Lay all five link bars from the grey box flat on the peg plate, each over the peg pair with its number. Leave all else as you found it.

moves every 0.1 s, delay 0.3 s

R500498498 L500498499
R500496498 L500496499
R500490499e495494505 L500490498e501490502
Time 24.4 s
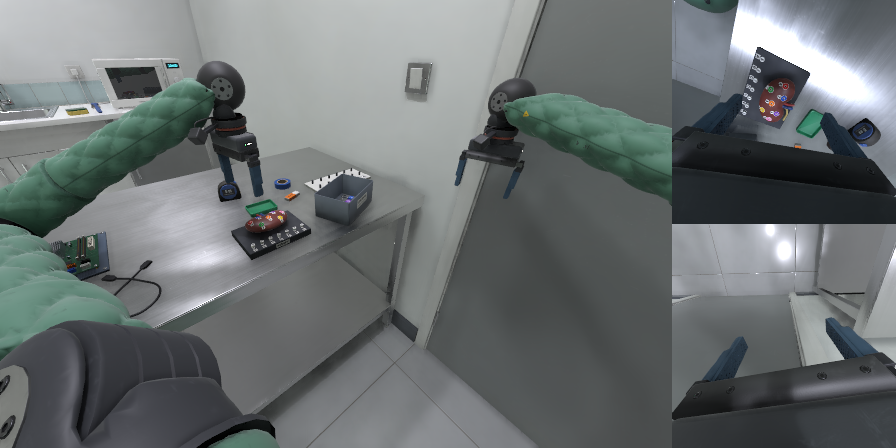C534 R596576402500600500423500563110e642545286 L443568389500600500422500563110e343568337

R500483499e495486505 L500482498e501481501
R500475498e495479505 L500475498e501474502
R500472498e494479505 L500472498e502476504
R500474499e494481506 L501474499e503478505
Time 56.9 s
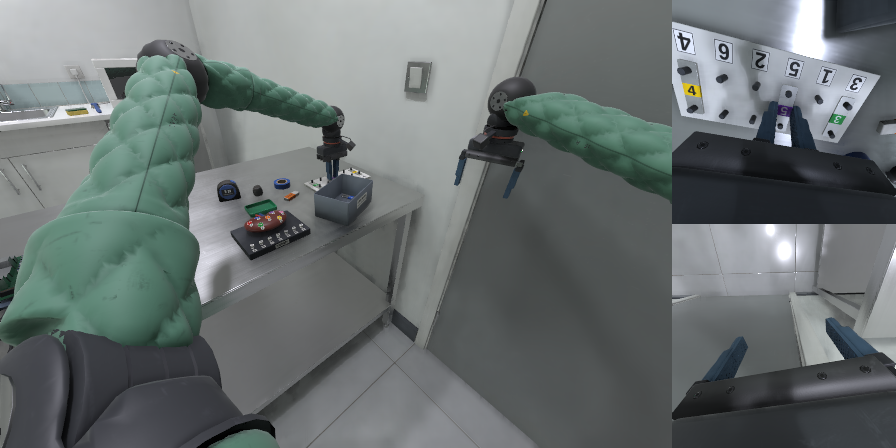C534 R596576401500600500423500563110e641545285 L496603481500600500422500437019e421507385

L500498499500500500510
L500498499500500500509
hold
hold
hold
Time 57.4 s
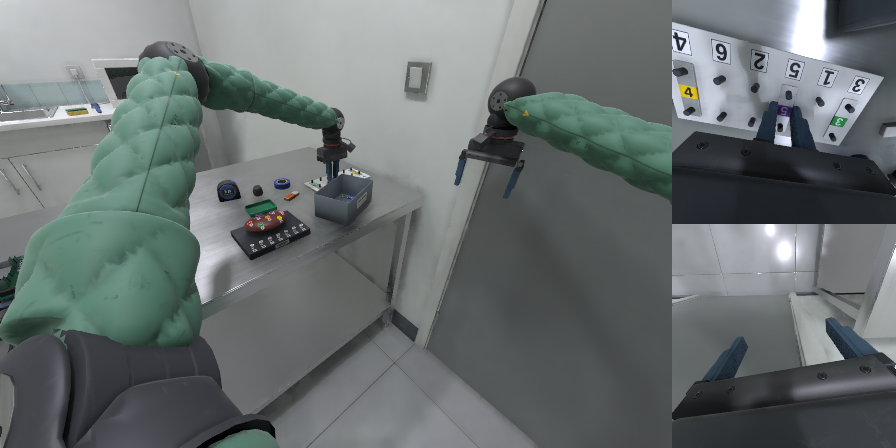C534 R596576401500600500423500563110e641545285 L496604481500600500422500437019e422507385

hold
L499486497
L500472493
L500462481500497500500
L500460469500493500500
L500467458500491500500
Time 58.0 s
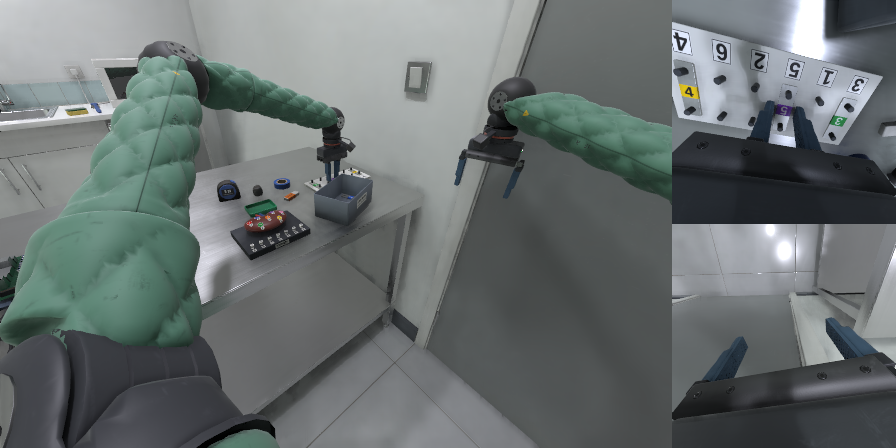C534 R596576401500600500423500563110e641545285 L496602481500600500422500437028e421507384

L501476450500490500500
L501485446500489500500
L501490444499488500500
L501495443499489500500e487488487
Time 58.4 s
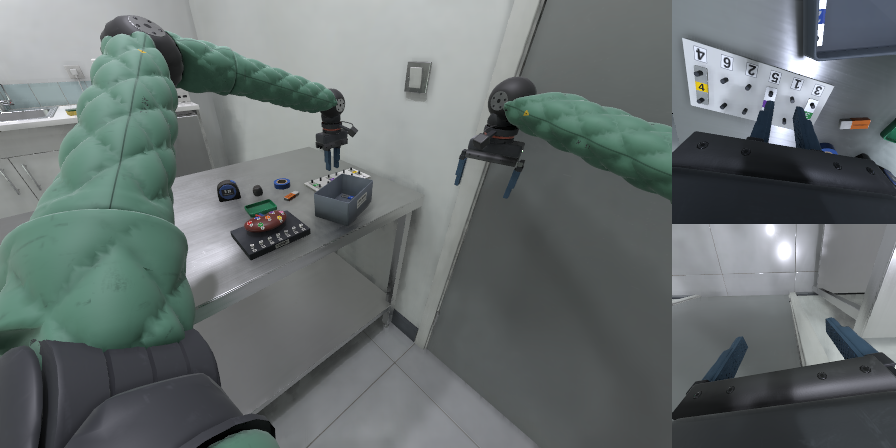C534 R596576401500600500423500563110e642545285 L496587469500600500428501431028e412498378

L502498443499489501500e489488487
L501499444499490501500e490492489
L501501446499491500500
L501501456500493500500
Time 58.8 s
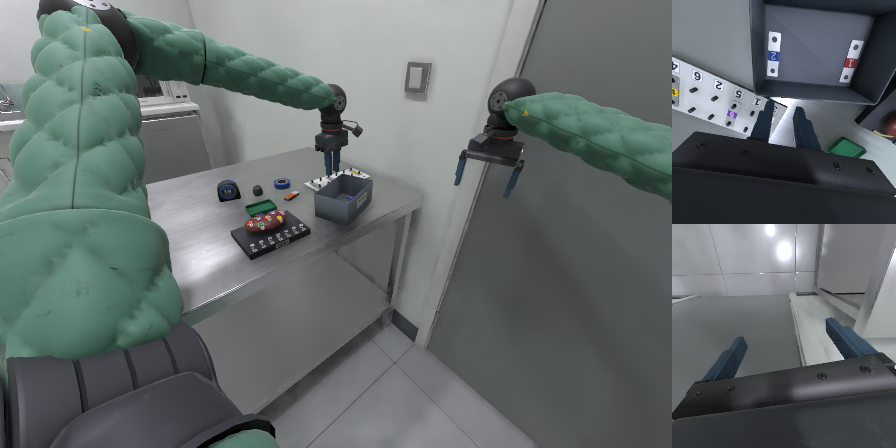C534 R596576402500600500423500563110e642545285 L497583446501600501440501420028e401491369

L500501467500496500500
L500500482499498500500
L500500494
hold
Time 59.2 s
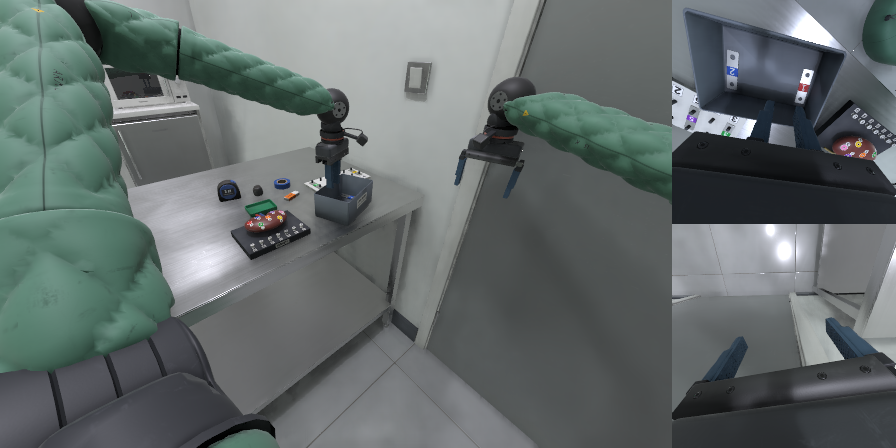C534 R596576402500600500423500563110e641545286 L497584425500600501452501412028e394487362

hold
L500506498
L500516498
L500528499
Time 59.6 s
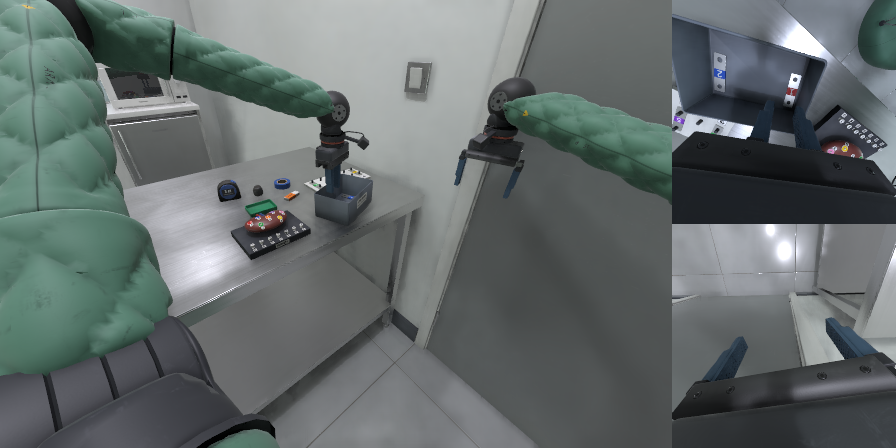C534 R596576402500600500423500563110e641545286 L498584420500600500453500412028e393487361

L499534499
L500531498
L500525498
L500517498
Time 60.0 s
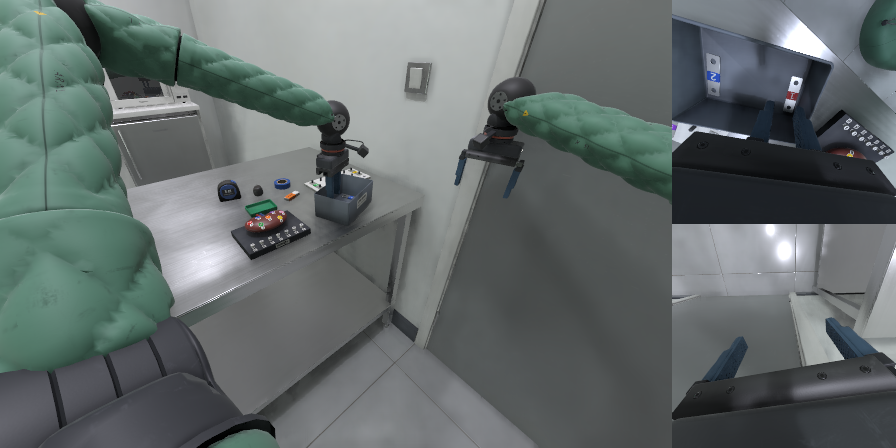C534 R596576402500600500423500563110e641545286 L498592420500600500453500412028e394489363

L500511499
L500505499
L501500501
L504500506
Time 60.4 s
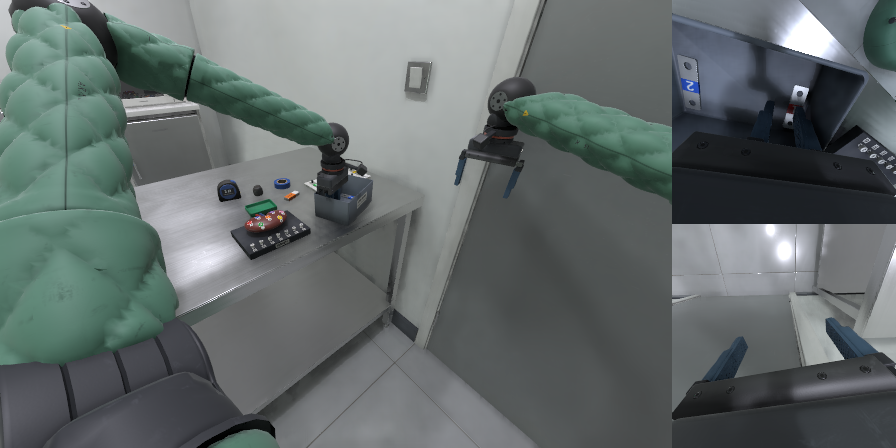C534 R596576402500600500423500563110e641545286 L498604420500600500453500412028e396492367

L506500511
R500499499 L505500509
L503499505
L501496501
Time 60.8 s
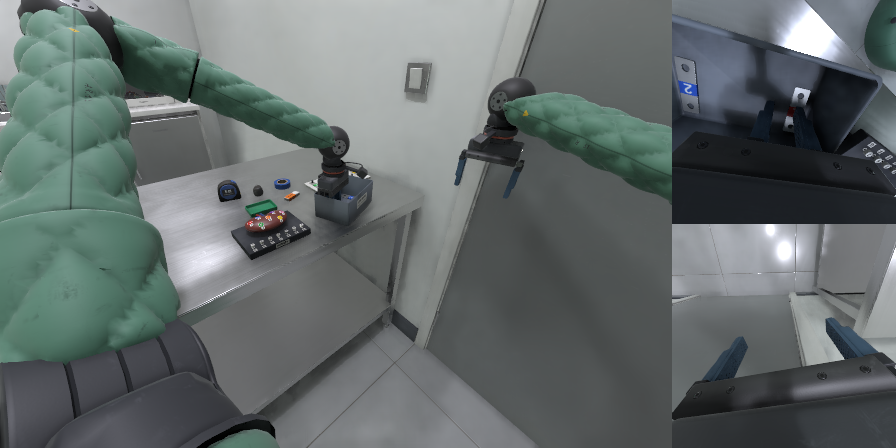C534 R596576402500600500423500563110e642545286 L498605422500600500453500412028e398492368

L499493498
L496493491
L493496485
L495501489
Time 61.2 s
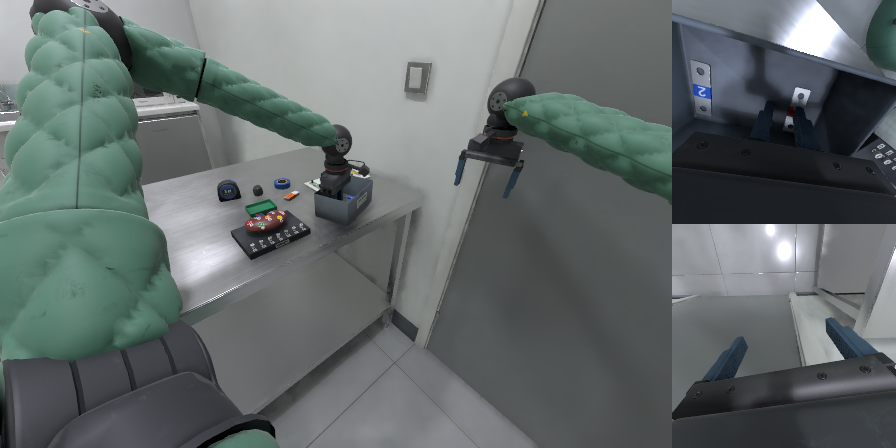C534 R596576402500600500423500563110e641545286 L500605424500600500453500412028e400492369

L498504496
L500504499
hold
hold
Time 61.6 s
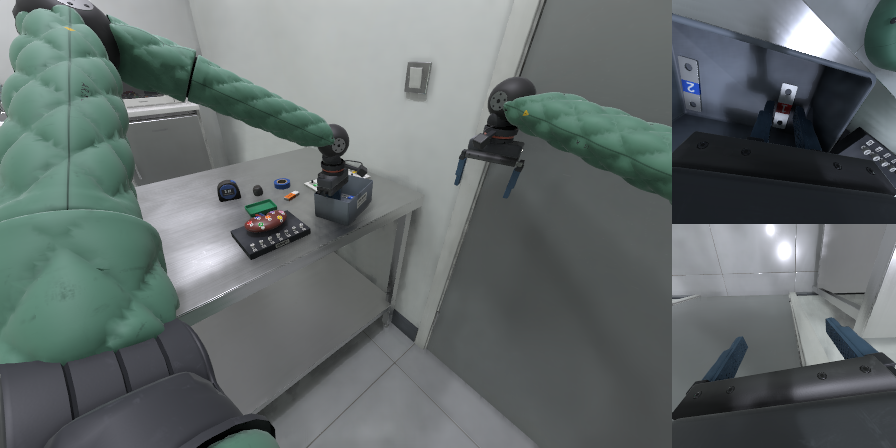C534 R596576402500600500423500563110e642545286 L498604421500600500453500412028e397492367

hold
L500497498500500500472
hold
hold
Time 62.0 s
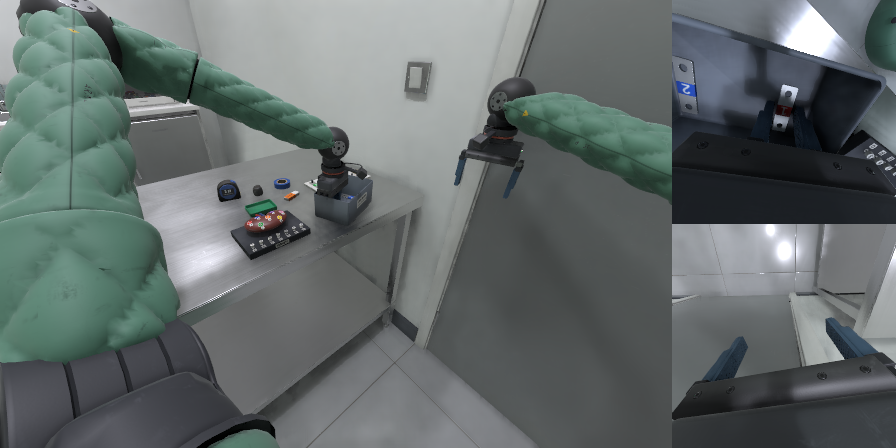C534 R596576402500600500422500563110e641545286 L498605421500600500453500412028e397493367

hold
L500493499
L500483499
L500470498
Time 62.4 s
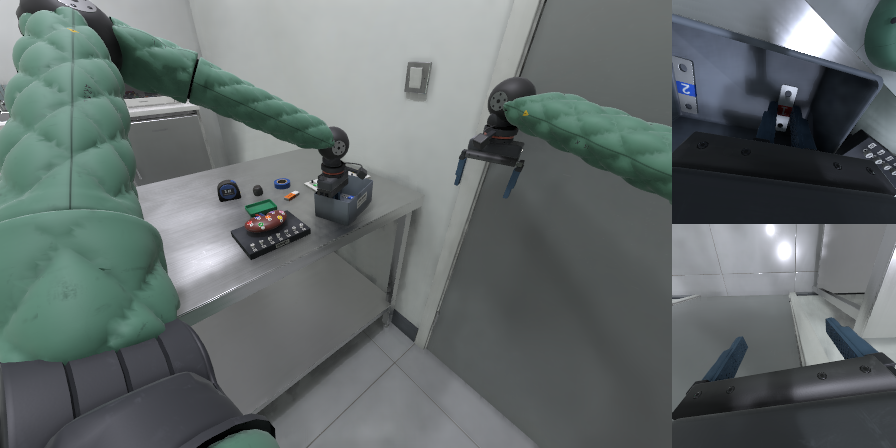C534 R596576402500600500423500563110e641545286 L498605421500600500453500412019e397493368

L499458498
L499451501500501500500
L498450508500502500500
L497459520500504500500
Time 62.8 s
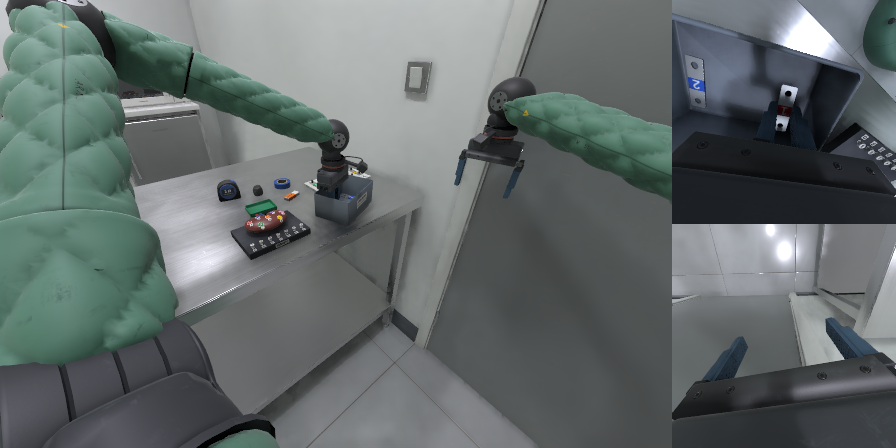C534 R596576402500600500423500563110e641545285 L498599421500600500453500412019e395491365

L494478534500507501500
L492494545500509501500
L492504548500509500500
L492507548501510500500
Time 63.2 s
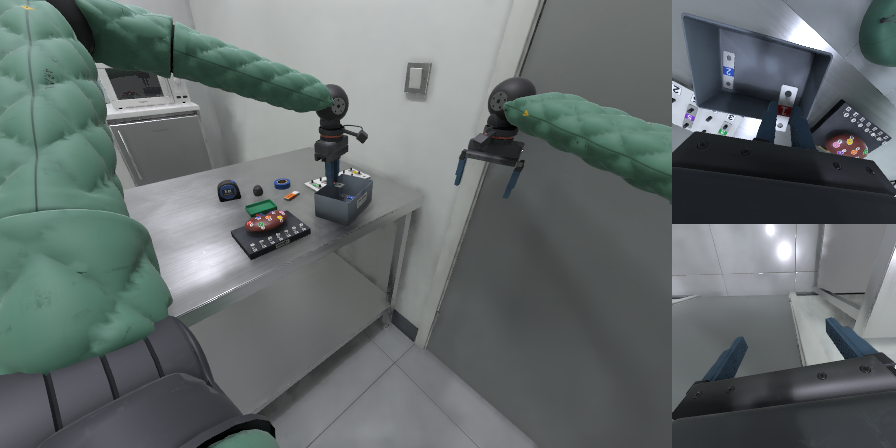C534 R596576402500600500423500563110e642545286 L497579425501600500450500413019e393487362

L491509548501511500500
L491511547501511500500
L491515547501510500500
L493520544502509500500
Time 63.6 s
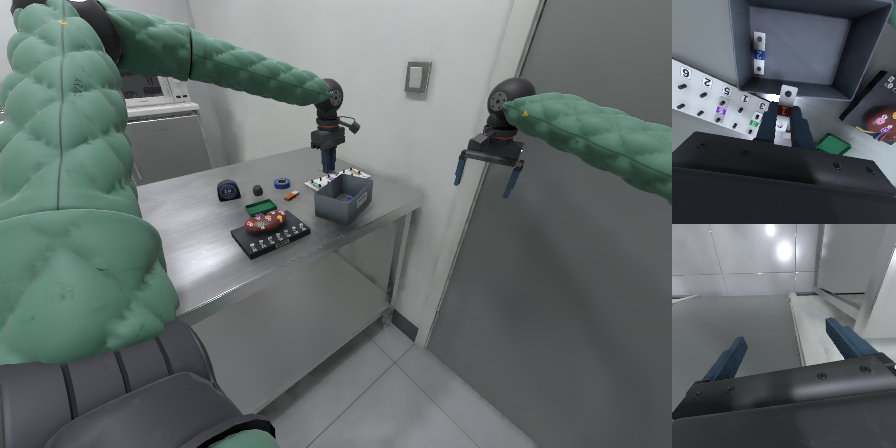C534 R596576402500600500422500563110e641545286 L493580446500600499438499421019e398491367

L494526539502508500500
L495528529501507500500
L497525515
L499517504501502500500
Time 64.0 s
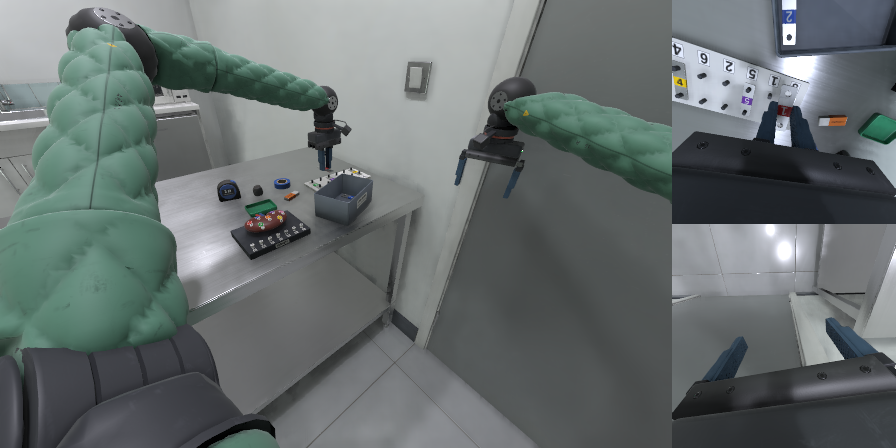C534 R596576402500600500423500563110e642545285 L490587466500600499427499431019e406498375

L499507499501501500500
R500498498
hold
L500498499
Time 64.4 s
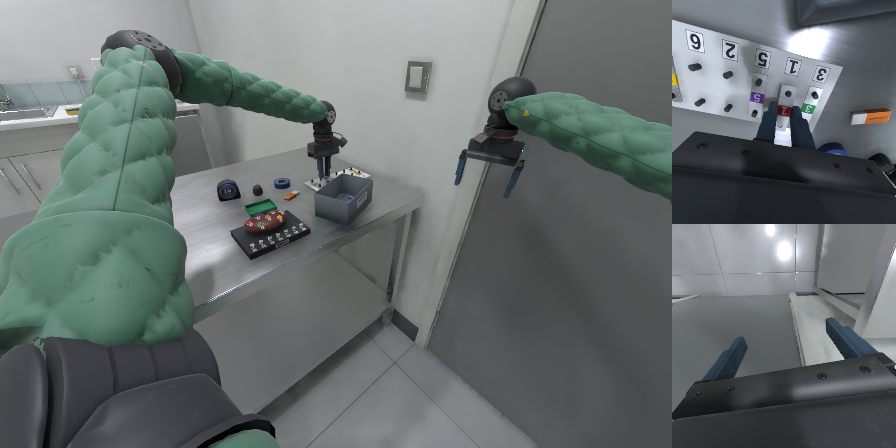C534 R596576401500600500423500563110e642545285 L488598475500600500423500437019e411504380

L500499499
L500500499500501500500
L500501499
L500503499
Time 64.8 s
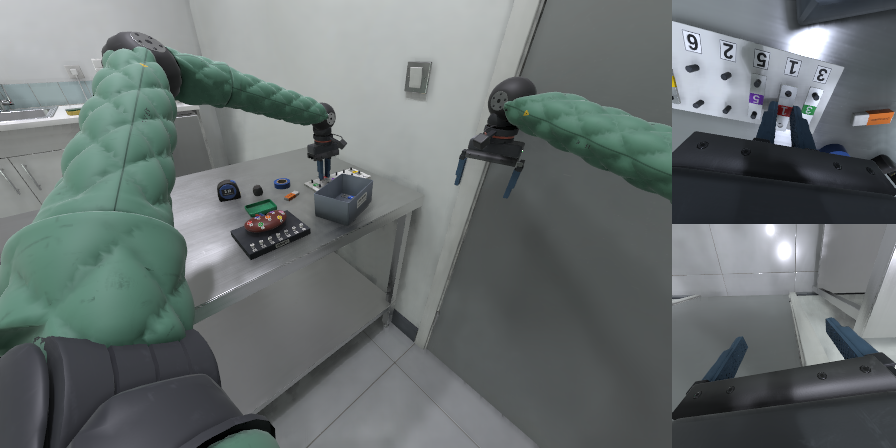C534 R596576401500600500423500563110e642545285 L488599475500600500423500437019e411504380

L500504498
L500506498
L500506499
L500503499
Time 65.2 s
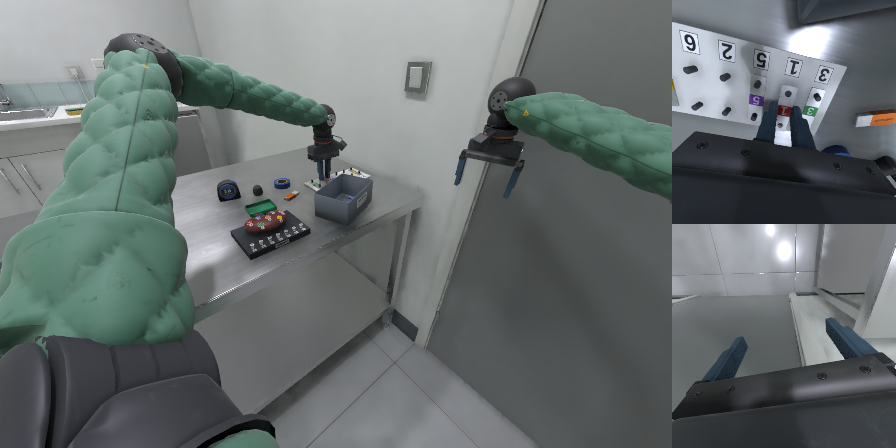C534 R596576401500600500423500563110e642545285 L488600475500600500422500437019e411505380

hold
L500498498
hold
hold
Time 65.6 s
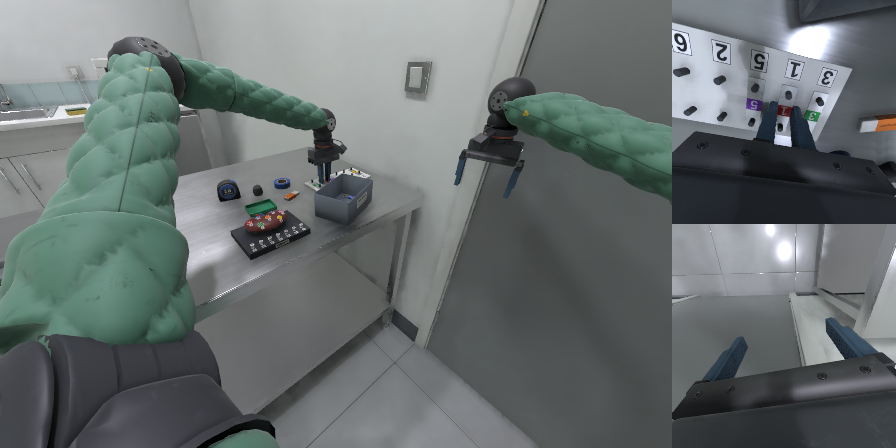C534 R596576401500600500423500563110e642545285 L488603475500600500422500437019e412506381

L500499499500500500510
L500499499500500500509
hold
hold
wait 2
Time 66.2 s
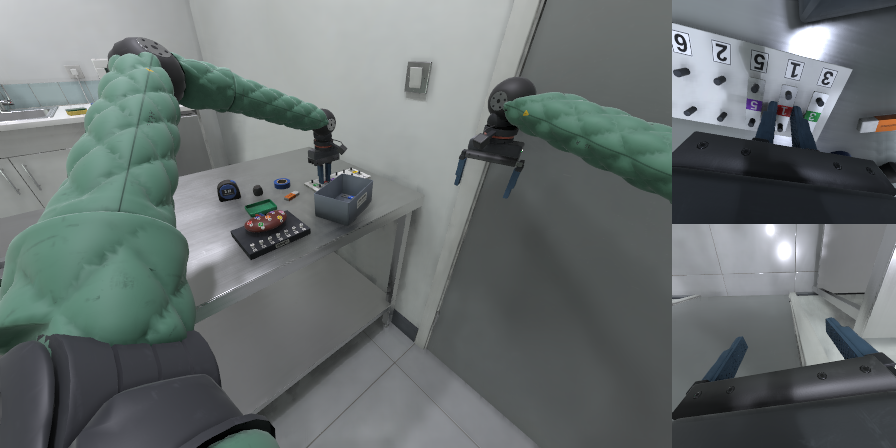C534 R596576402500600500423500563110e642545285 L489604475500600500422500437029e412506381

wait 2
L500488498
L501477496
L505466490500496500500
L510461483500493500500
L517464475500490500500
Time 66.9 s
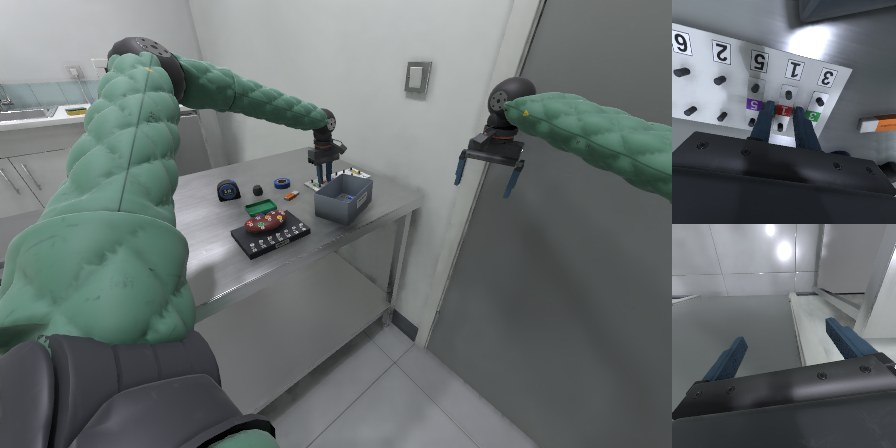C534 R596576401500600500423500563110e642545285 L488602475500600500422500437028e411506381

L522472468500488500500
L525483464500488500500
L526489462500488500500
L526495462500489500500
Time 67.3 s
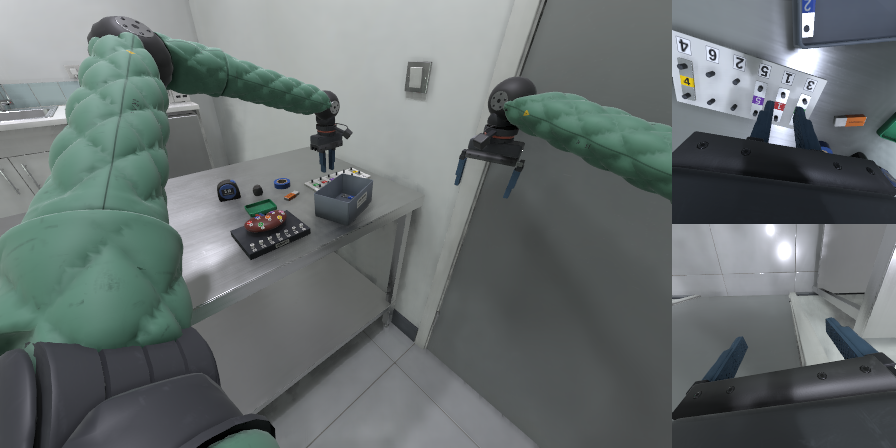C534 R596576401500600500423500563110e642545285 L493588469500600500428500430028e410498377

L524497463500491500500
L520499470499493500500
L514499479499495500500
L507500488
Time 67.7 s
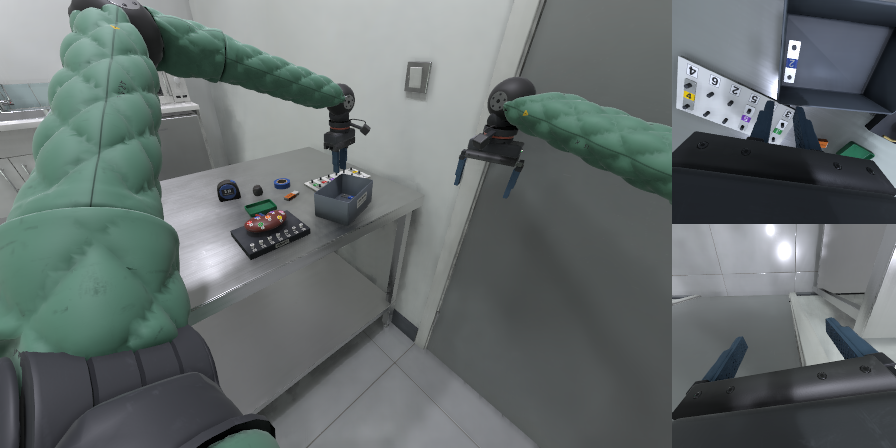C534 R596576402500600500423500563110e641545286 L504583453500600501442501419028e411490373

hold
hold
hold
L500506498
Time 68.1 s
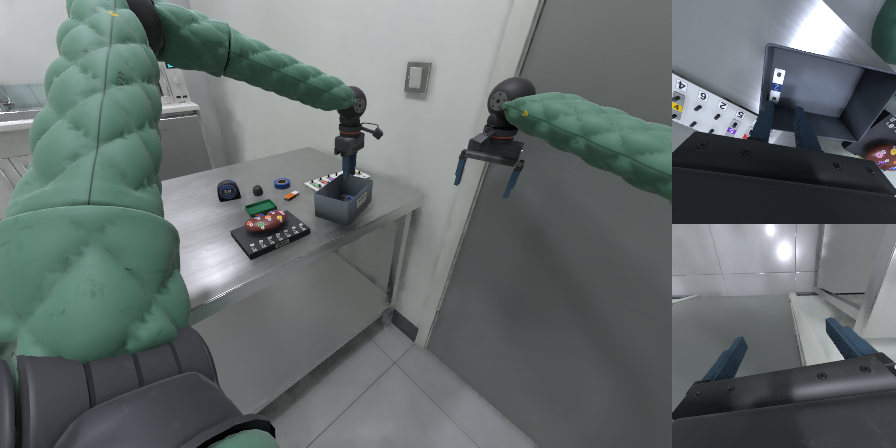C534 R596576402500600500423500563110e641545286 L510584444500600500448500414028e413487372

L500516498
L500527499
L500533499
L500532498
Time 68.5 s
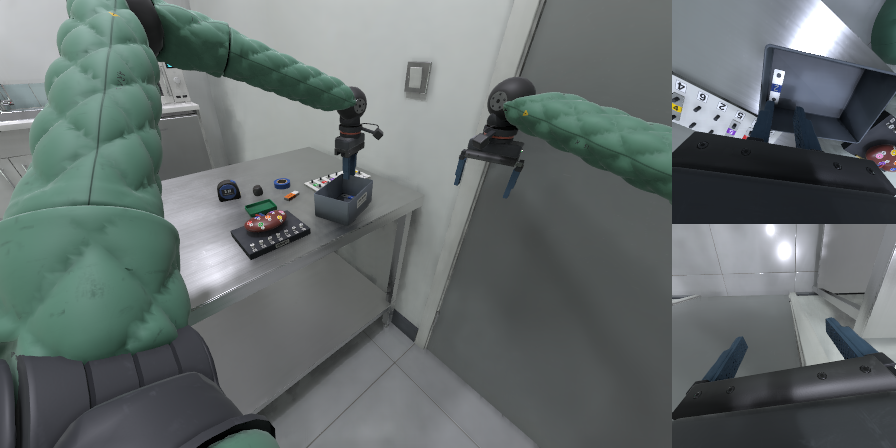C534 R596576402500600500423500563110e641545286 L511585444500600500448500414028e413487372

L500525498
L499518498
L499511499
L499505498
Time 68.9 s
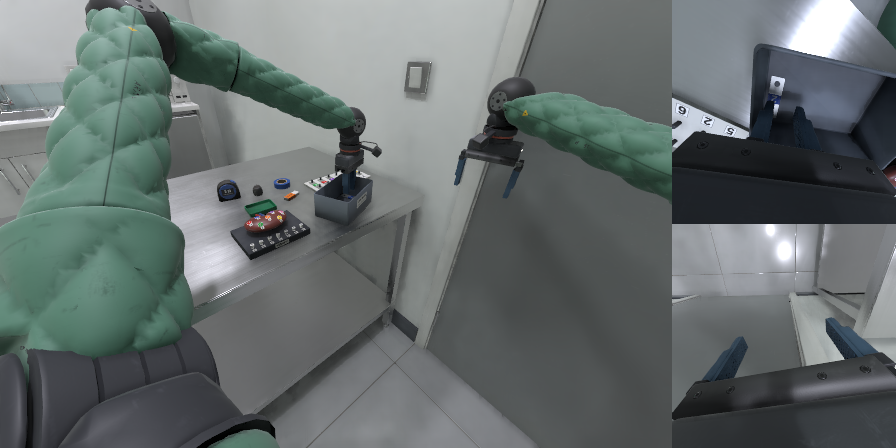C534 R596576402500600500423500563110e641545286 L511599444500600499448499414028e416492375

L499500496
L496500492
L493500488500500500500e500501500
L493500488
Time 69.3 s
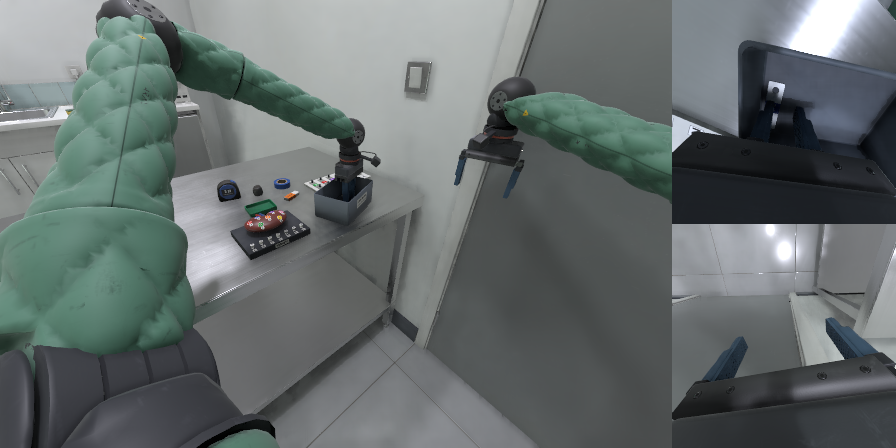C534 R596576402500600500423500563110e641545286 L510605444500600500448500414028e416494377

L496499492
L498496495
L500493499
L505493506
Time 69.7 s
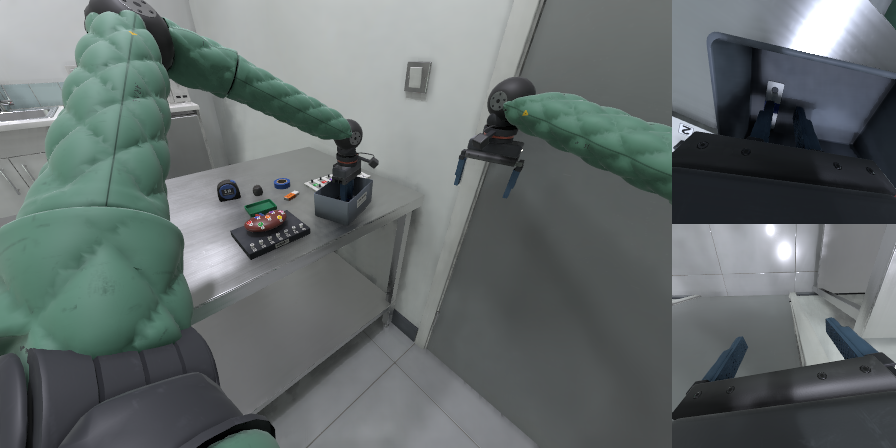C534 R596576402500600500423500563110e641545286 L508605440501600501448501414028e414492375

L508496511
L506501508
L502504502
L500503499
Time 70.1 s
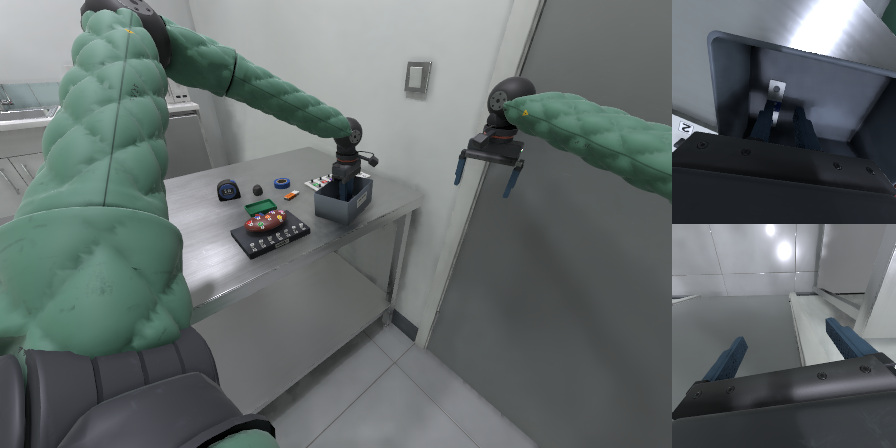C534 R596576402500600500422500563110e641545286 L509603441500600500448500414028e414492375

hold
hold
hold
L500498498500500500472
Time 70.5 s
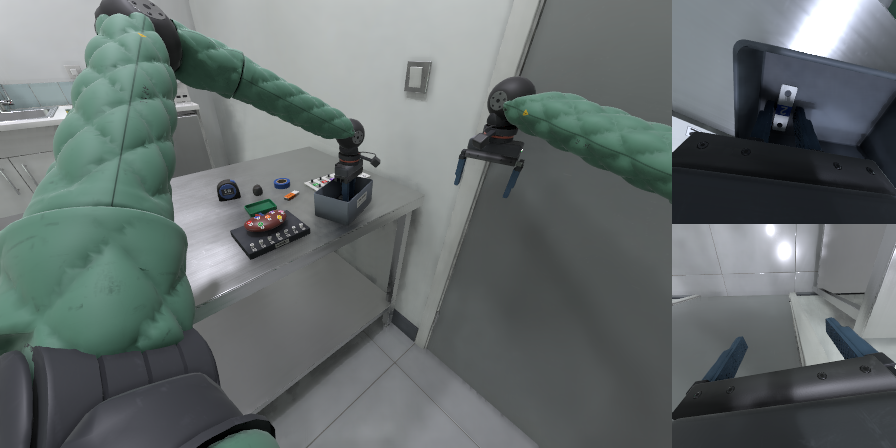C534 R596576402500600500423500563110e641545285 L510605443500600500448500414028e417493376

hold
hold
hold
hold
L500498499
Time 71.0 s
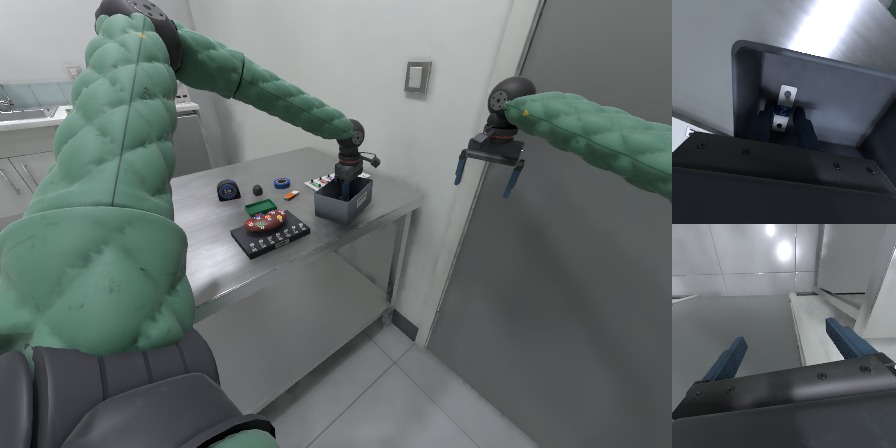C534 R596576402500600500423500563110e641545286 L510605443500600500448500414026e417493376

L500496499
L500487499
L500475499
L500462498
L500452499
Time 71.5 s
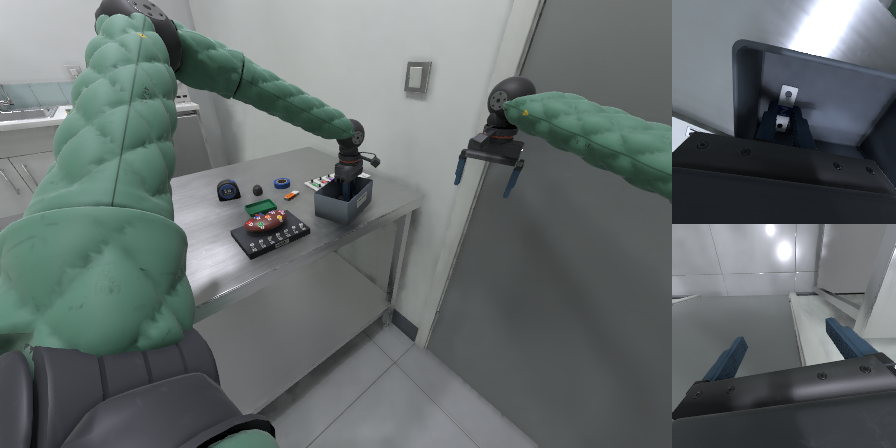C534 R596576402500600500423500563110e641545286 L510605443500600500448500414019e417493376

L499450505500501500500
L497455514500504500500
L495475529500506501500
L494494542500508501500
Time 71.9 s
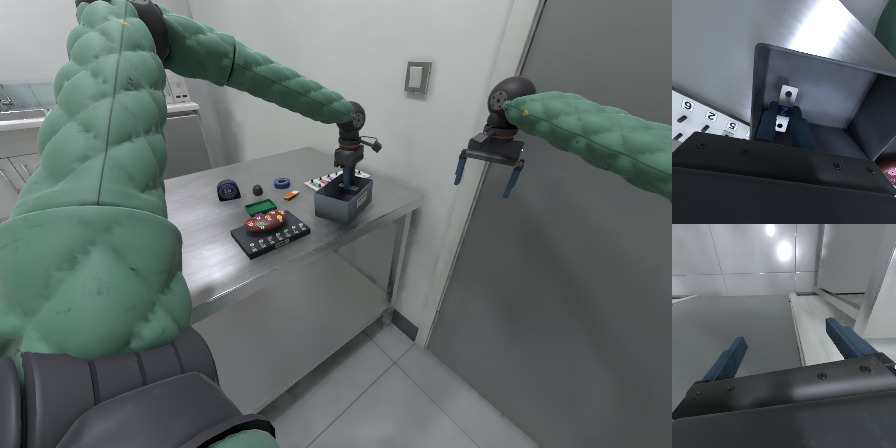C534 R596576401500600500423500563110e641545285 L510591443501600500448500414019e414488373

L493508547500510500500
L493513547501511500500
L493516545501511500500
L494517544501511500500
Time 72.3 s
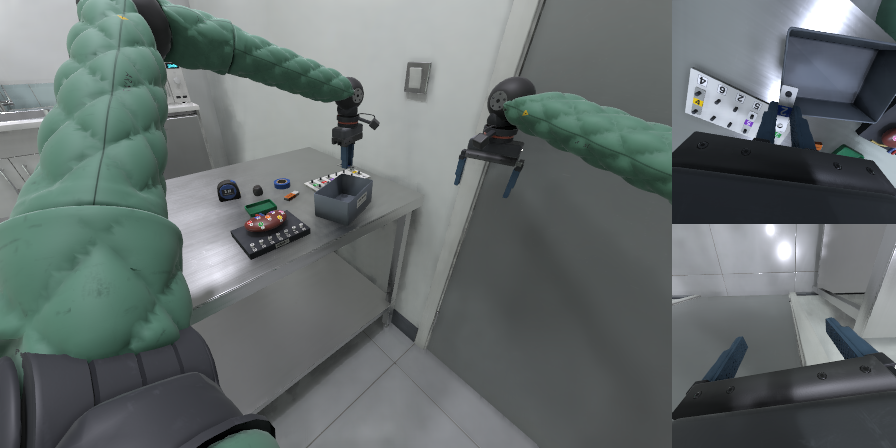C534 R596576402500600500423500563110e641545286 L508579456500600499441499419019e416489374

L493522541501510500500
L494525537501508500500
L496525524501505500500
L499521511502503500500
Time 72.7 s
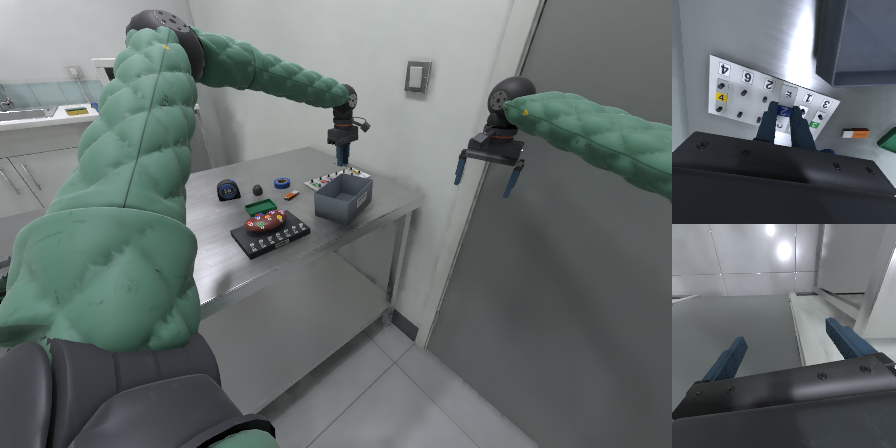C534 R596576401500600500422500563110e641545285 L505587476500600499429499430019e425498382

L499510502
hold
L500498498500500500500
hold
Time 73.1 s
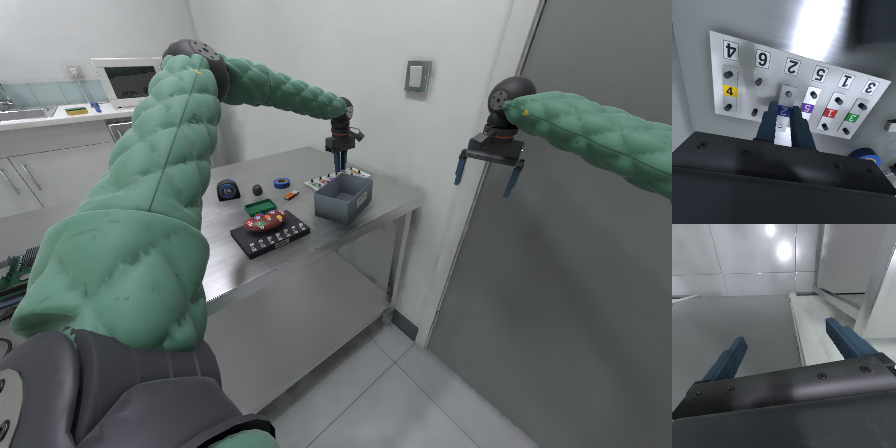C534 R596576401500600500423500563110e641545285 L504598487500600500423500436019e431507386

hold
L500500498
L501501498
L500502498
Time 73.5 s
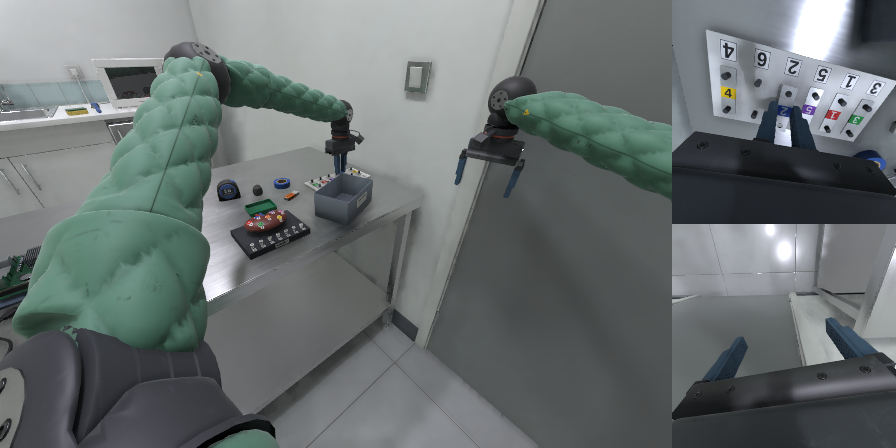C534 R596576401500600500423500563110e641545285 L504599488500600500423500437019e431508387

L500503498
L500505498
L500505499
L500504499
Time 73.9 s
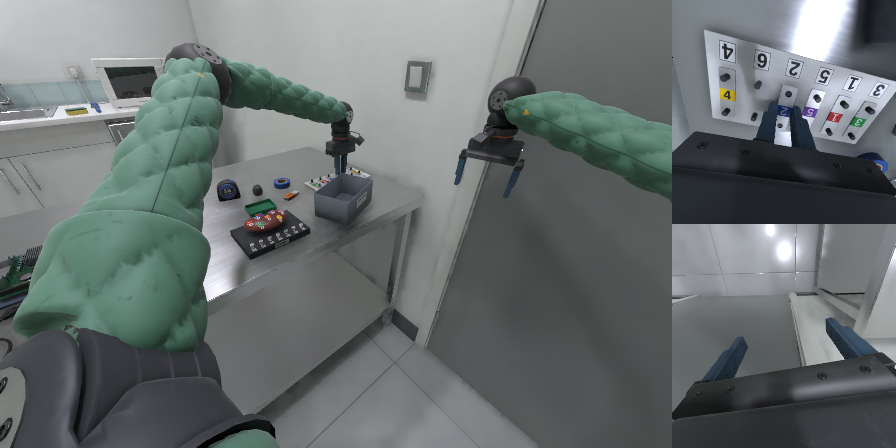C534 R596576401500600500423500563110e641545285 L504600487500600500423500437019e432508387

L500501498
L500500498
hold
hold
